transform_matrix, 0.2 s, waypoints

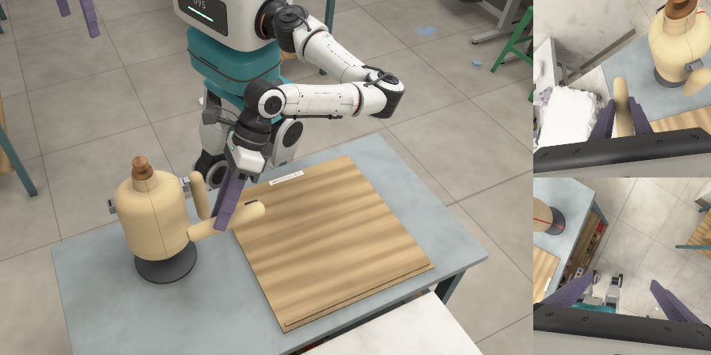R 411 -157 428, 0 0 -100, 0 -100 0, 128. L 518 481 302, 55 6 -83, -49 -79 -38, 31. Base. Camera 865 951 1078, -47 -46 -75, -70 71 0
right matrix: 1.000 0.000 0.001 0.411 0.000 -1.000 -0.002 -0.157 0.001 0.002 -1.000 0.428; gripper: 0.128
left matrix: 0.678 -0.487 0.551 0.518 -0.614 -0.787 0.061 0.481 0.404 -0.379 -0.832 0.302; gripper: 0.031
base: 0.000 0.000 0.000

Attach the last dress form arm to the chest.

right matrix: 1.000 0.000 0.000 0.411 0.000 -1.000 -0.001 -0.157 0.000 0.001 -1.000 0.428
left matrix: 0.519 -0.687 0.508 0.597 -0.853 -0.450 0.262 0.411 0.048 -0.570 -0.820 0.337; gripper: 0.021
